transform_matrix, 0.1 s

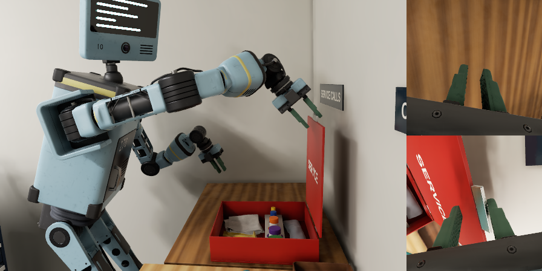R 737 -206 1162, 62 -10 -77, 76 -13 63, 38. L 466 319 877, 49 7 -87, 81 -40 43, 20. Base. Camera 429 -1178 1285, -3 99 -16, 100 2 -6
right matrix: 0.164 0.764 0.624 0.737 0.986 -0.128 -0.103 -0.206 0.001 0.632 -0.775 1.162; gripper: 0.038
left matrix: 0.314 0.812 0.491 0.466 0.914 -0.398 0.073 0.319 0.255 0.426 -0.868 0.877; gripper: 0.020
base: 0.000 0.000 0.000

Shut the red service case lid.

right matrix: 0.163 0.767 0.621 0.718 0.987 -0.127 -0.102 -0.203 0.001 0.629 -0.777 1.161; gripper: 0.037
left matrix: 0.314 0.812 0.491 0.466 0.914 -0.398 0.074 0.319 0.256 0.426 -0.868 0.877
